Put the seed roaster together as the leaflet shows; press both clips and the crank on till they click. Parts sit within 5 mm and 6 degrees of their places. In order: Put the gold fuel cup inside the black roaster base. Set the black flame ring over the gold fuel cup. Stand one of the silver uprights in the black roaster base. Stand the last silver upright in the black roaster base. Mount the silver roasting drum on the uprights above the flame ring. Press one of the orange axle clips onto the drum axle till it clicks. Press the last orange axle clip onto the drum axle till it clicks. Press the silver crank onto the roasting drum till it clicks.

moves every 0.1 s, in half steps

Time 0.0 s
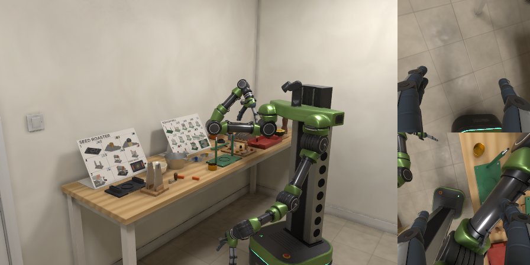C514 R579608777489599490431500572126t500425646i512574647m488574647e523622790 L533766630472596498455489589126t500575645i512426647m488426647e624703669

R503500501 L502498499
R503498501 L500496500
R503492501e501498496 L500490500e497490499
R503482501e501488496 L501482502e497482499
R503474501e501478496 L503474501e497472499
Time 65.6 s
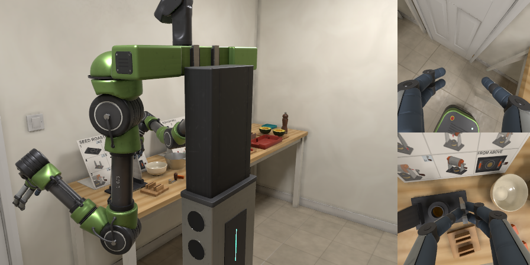C514 R406644696484595527566490575001t500491645i512509647m488510646e473596620 L347624515448582525526488596066t500542645i512459647m488459646e440632472

R508500493504500507500
R509500492504500507500
R509500492504500507500
R508500493505500504500
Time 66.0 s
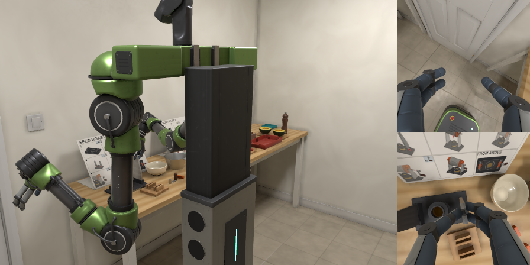C514 R407644695481594529566490575001t500491645i512509647m488510646e475600618 L347624515448582525526488596066t500542645i512459647m488459646e440632472

R508502493505500504500
R506500494
hold
hold
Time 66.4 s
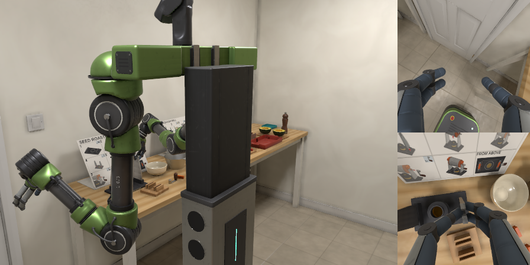C514 R408645694479593531566490575001t500491645i512509647m488510646e476602617 L347624515448582525526488596066t500542645i512459647m488459646e440632472

hold
R504508495501500502500
R507518491502502503500
R507524491
R504524495t500509497i500492497m500493497
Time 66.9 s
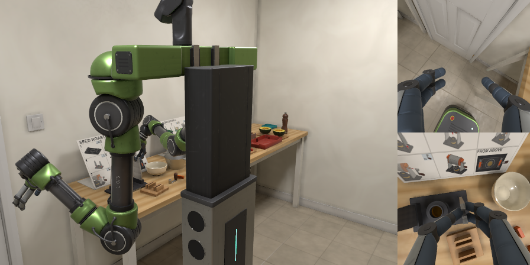C514 R408647694478592531566490574001t500491645i512509647m488510646e477604615 L347624515448582525526488596066t500542645i512459647m488459646e440632472

Rt500503499i500497499m500497499
R501508497t500499500i500501500m500501500
Rt500498500i500502500m500502500
Rt500497500i500503500m500503500
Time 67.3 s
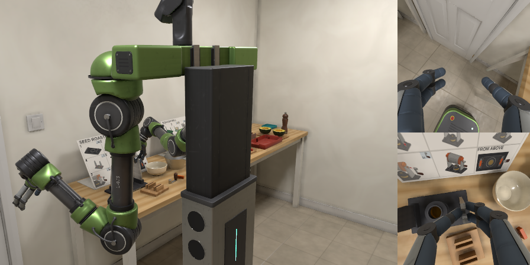C514 R409649694478592532567491574004t500489646i512510647m488511646e477604615 L347624515448582525526488596066t500542645i512459647m488459646e440632472

Rt500496500i500504500m500504500
Rt500489499i500511499m500510500
Rt500491500i500509499m500508500
hold
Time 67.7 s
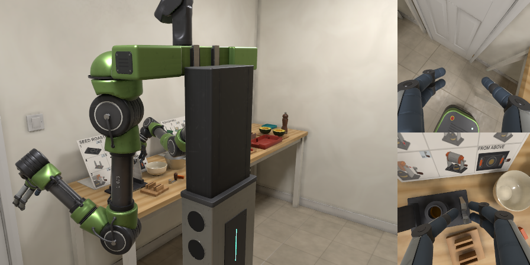C514 R408650694478592532567491574021t500480645i512518647m488519646e477604615 L347624515448582525526488596066t500542645i512459647m488459646e440632472

hold
R502494499
R502478499
R503454501501504502500t500495500i500504500m500504500
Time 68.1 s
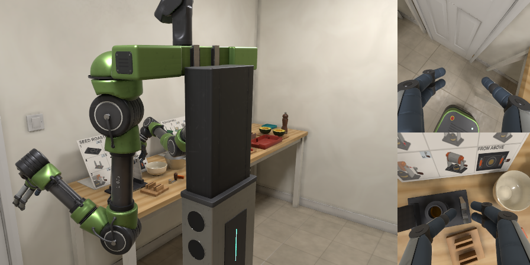C514 R409649694478592532567491574025t500478646i512521646m488521646e477604615 L347624515448582525526488596066t500542645i512459647m488459646e440632472

R509424504499516505500t500487500i500512500m500512500
R517400509499532510500t500480500i500520500m500520500
R527384514496544514500t500475500i500526500m500526500
R533378520498550515500t500473500i500528500m500528500
